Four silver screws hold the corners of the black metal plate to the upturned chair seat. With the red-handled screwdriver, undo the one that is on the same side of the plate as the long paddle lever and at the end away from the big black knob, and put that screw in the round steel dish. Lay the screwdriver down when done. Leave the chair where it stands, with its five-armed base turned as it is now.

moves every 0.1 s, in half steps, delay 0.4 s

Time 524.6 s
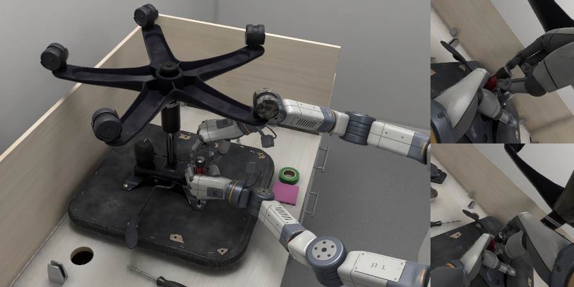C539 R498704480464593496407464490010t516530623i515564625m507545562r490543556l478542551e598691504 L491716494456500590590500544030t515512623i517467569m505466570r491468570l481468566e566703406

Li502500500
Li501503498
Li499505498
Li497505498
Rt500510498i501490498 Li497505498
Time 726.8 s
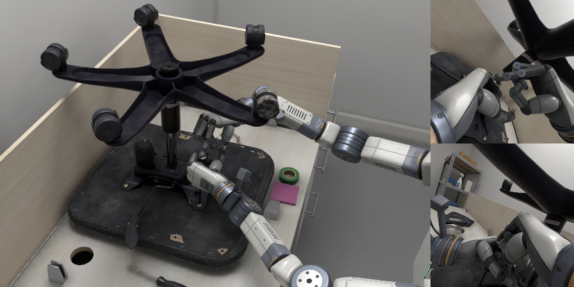C539 R500699482456570443432433470000t521544580i517550625m506544574r490540566l478539560e596702501 L500706497502495600600509499017t515499624i519468570m506466573r490461606l474448607e556708392

Li498495501
Li498497498
Li499499496m500498496
Li500500494
Li501501493
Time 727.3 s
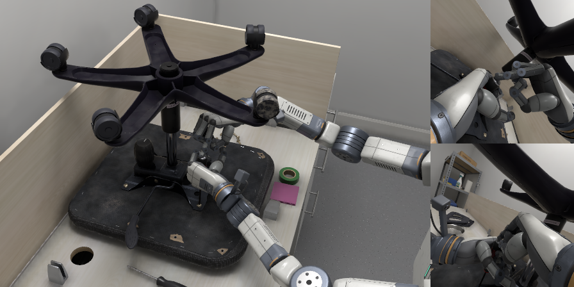C539 R500699482456570443432433470000t521544580i517550625m506544574r490540566l478539560e596702501 L500706497503495600600509497020t515500624i521464572m506465571r490461606l474448607e556708391

Li501501493m500498497
Li501500493
Lt500502500i501499495m500497498
Li500498497
Lt499500500i500497499m499497499
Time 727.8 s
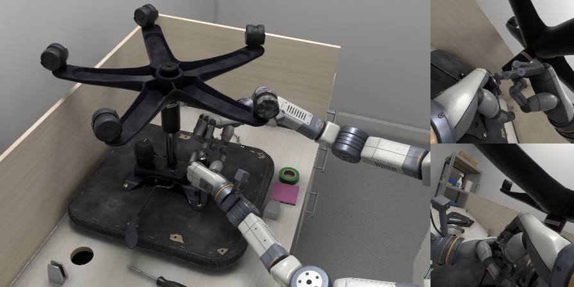C539 R500699482456570443432433470000t521544580i517551625m506544574r490540566l478539560e595702501 L500706497503495600600509498021t515500624i520463567m506464567r490461606l474448607e556708392

hold
hold
hold
L494500501500486500500
L487500501500472500500
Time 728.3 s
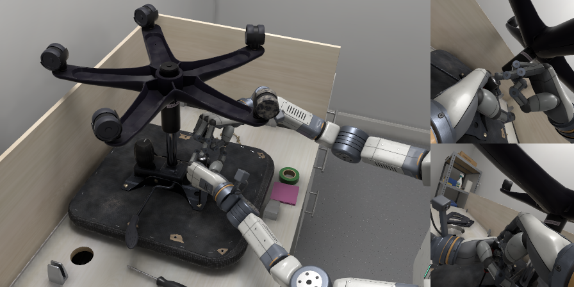C539 R500699482456570443432433470000t521544580i517551625m506544574r490540566l478539560e595702501 L500706497503495600600509498023t515501624i520463567m505463567r490461606l474448607e556708392

L481502502500460500500
L474502498500442500500
L472504495498434500500
Ri500501500 L477504494498442500500
L481504493500452500500
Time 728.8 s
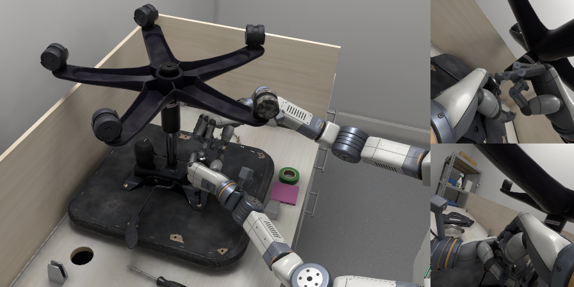C539 R500699482456570443432433470000t521544580i517551625m506544574r490540566l478539560e595702501 L497706497485494599598509516022t514500624i520462567m505462567r490461606l474448607e557707395

L487504495502464500500
L495502497502482500500
L499502498500494500500
hold
Ri499503500
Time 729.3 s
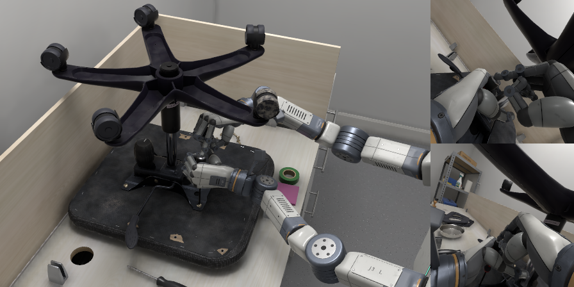C539 R500698482456570443432433470000t521544580i517550625m506544574r490540566l478539560e596702501 L490706495441495580580510560022t514500624i520462567m505462567r490461606l474448607e569705414

Lt501500500i500502503m500501505
Ri499504501 Lm500500506
Lt500502500i500501504m500500507
L500502502502502500500t500502500i500501504m500501505
Ri499503500 Lt500500499i500502503m500502501
L501500502t500499500
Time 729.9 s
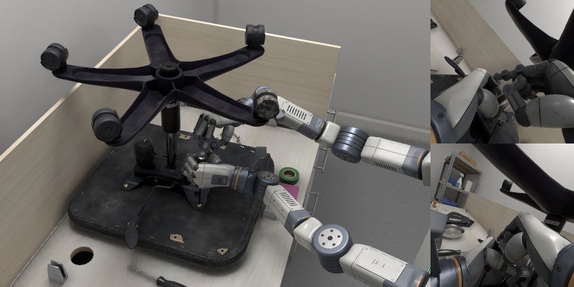C539 R500698482456570443432433470000t521544580i517549625m506544574r490540566l478539560e596702501 L489707494438495578578510562022t514500624i520463568m505462568r490461606l474448607e570705416

Li499501501m501501498
Lm501501499
Lt500501500
Lt500499500
hold
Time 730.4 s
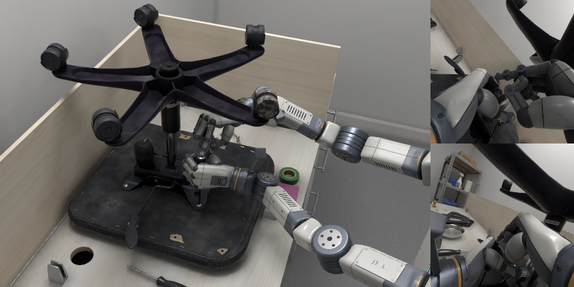C539 R500699482456570443432433470000t521544580i517550625m506544574r490540566l478539560e596702501 L489707494439495579578509561020t515500624i520466573m505464575r490461606l474448607e570705416

Ri499504501 Lt500499500
hold
L501500502500506500500t500501500
Ri499503500 L507498504500520500500
L511498505500534500500e451510430
L519498507500552500500
L527498509500568500500t500499500
L524500502500562500500t500499500
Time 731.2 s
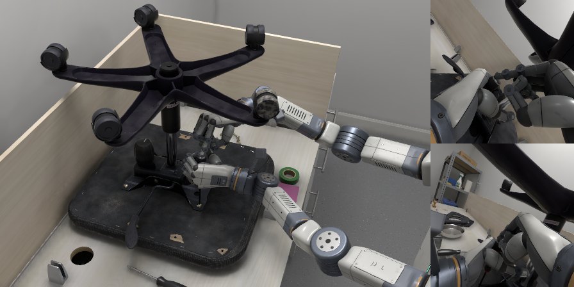C539 R500699482456570443432433470000t521544580i517551625m506544574r490540566l478539560e596702501 L490707495445495583583509556019t515500625i519466574m506465574r490461606l474448607e567706411

L517502498500544500500t500501500
L513502499500530500500t500501500e491498479
L510500500500528502500t500500499e495496486
L508500500500522500500t500499500e496498493
hold
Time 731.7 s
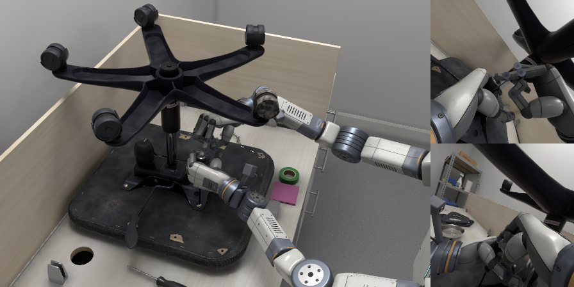C539 R500699482456570443432433470000t521544580i517550625m506544574r490540566l478539560e596702501 L497706497487494599599509513019t515500625i519466574m506465574r490461606l474448607e557707395

L500502500500502500500
Lt500501500
L500500500t501500500
Lt501500500
Lt500499500
